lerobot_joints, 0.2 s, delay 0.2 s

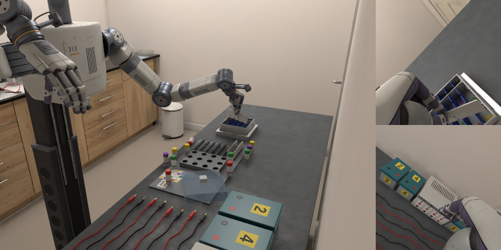R joints 102 87 -72 123 -95 85 -144, 444 -376 423, 0 0 -100, 100 0 0, 96, tips 15 -12 123, 21 106 124, 4 106 125, -13 107 122, -28 104 102. L joints 29 27 -2 83 -17 -101 65, 563 511 126, -4 9 -99, -17 -98 -9, 0, tips 15 -40 124, 17 -52 126, 7 -45 62, -10 -43 56, -22 -42 51. Torso joints 825. Base. Camera 985 -832 632, -42 82 -38, 89 45 -1
{"right_j1.pos": 101.5, "right_j2.pos": 86.6, "right_j3.pos": -71.5, "right_j4.pos": 123.0, "right_j5.pos": -95.0, "right_j6.pos": 85.0, "right_j7.pos": -143.7, "right_grip.pos": 100, "right_thumb_x.pos": 15.0, "right_thumb_y.pos": -12.0, "right_thumb_z.pos": 123.1, "right_index_x.pos": 21.1, "right_index_y.pos": 105.6, "right_index_z.pos": 124.2, "right_middle_x.pos": 4.0, "right_middle_y.pos": 106.3, "right_middle_z.pos": 125.3, "right_ring_x.pos": -12.5, "right_ring_y.pos": 106.7, "right_ring_z.pos": 121.6, "right_little_x.pos": -28.1, "right_little_y.pos": 104.4, "right_little_z.pos": 102.2, "left_j1.pos": 29.2, "left_j2.pos": 26.5, "left_j3.pos": -2.2, "left_j4.pos": 82.8, "left_j5.pos": -16.6, "left_j6.pos": -101.5, "left_j7.pos": 65.2, "left_grip.pos": 0, "left_thumb_x.pos": 15.3, "left_thumb_y.pos": -40.0, "left_thumb_z.pos": 124.3, "left_index_x.pos": 17.4, "left_index_y.pos": -51.7, "left_index_z.pos": 125.8, "left_middle_x.pos": 6.5, "left_middle_y.pos": -45.2, "left_middle_z.pos": 62.5, "left_ring_x.pos": -9.8, "left_ring_y.pos": -42.9, "left_ring_z.pos": 55.8, "left_little_x.pos": -21.7, "left_little_y.pos": -41.5, "left_little_z.pos": 50.7, "t1.pos": 825.3, "forward.pos": 0.0, "left.pos": 0.0, "turn_left.pos": 0.0}

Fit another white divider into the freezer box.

{"right_j1.pos": 101.5, "right_j2.pos": 86.7, "right_j3.pos": -71.5, "right_j4.pos": 123.0, "right_j5.pos": -95.0, "right_j6.pos": 85.0, "right_j7.pos": -143.7, "right_grip.pos": 100, "right_thumb_x.pos": 14.9, "right_thumb_y.pos": -12.0, "right_thumb_z.pos": 123.1, "right_index_x.pos": 21.1, "right_index_y.pos": 105.6, "right_index_z.pos": 124.3, "right_middle_x.pos": 3.9, "right_middle_y.pos": 106.3, "right_middle_z.pos": 125.3, "right_ring_x.pos": -12.6, "right_ring_y.pos": 106.7, "right_ring_z.pos": 121.6, "right_little_x.pos": -28.1, "right_little_y.pos": 104.3, "right_little_z.pos": 102.2, "left_j1.pos": 35.5, "left_j2.pos": 26.0, "left_j3.pos": -0.6, "left_j4.pos": 69.9, "left_j5.pos": -22.3, "left_j6.pos": -103.6, "left_j7.pos": 73.8, "left_grip.pos": 0, "left_thumb_x.pos": 16.9, "left_thumb_y.pos": -49.8, "left_thumb_z.pos": 121.2, "left_index_x.pos": 18.5, "left_index_y.pos": -42.5, "left_index_z.pos": 122.6, "left_middle_x.pos": 6.5, "left_middle_y.pos": -44.4, "left_middle_z.pos": 63.0, "left_ring_x.pos": -9.9, "left_ring_y.pos": -43.1, "left_ring_z.pos": 55.7, "left_little_x.pos": -21.0, "left_little_y.pos": -40.7, "left_little_z.pos": 51.4, "t1.pos": 825.3, "forward.pos": 0.0, "left.pos": 0.0, "turn_left.pos": 0.0}
